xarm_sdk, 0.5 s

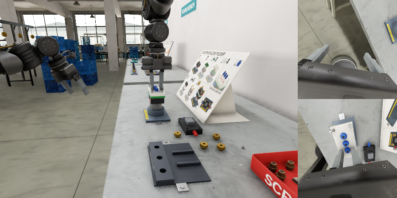R 582 -146 134, 0 0 -100, 64 -77 0, 24. L 426 157 111, 40 -11 -91, -3 -99 11, 110. Base. Camera -7 -512 298, 79 54 -29, 56 -83 -2
right.set_servo_cartesian([582.0, -146.3, 133.9, -180.0, 0.0, 39.8])
right.set_gripper_position(184)
left.set_servo_cartesian([426.4, 157.5, 111.3, 172.9, -23.8, 1.3])
left.set_gripper_position(850)
base.move(0.0, 0.0, 0.0)

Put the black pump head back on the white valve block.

right.set_servo_cartesian([575.1, -205.0, 164.7, -180.0, -0.1, 39.8])
right.set_gripper_position(323)
left.set_servo_cartesian([426.4, 157.4, 111.2, 172.9, -23.8, 1.4])
base.move(-0.2, 0.0, 0.0)
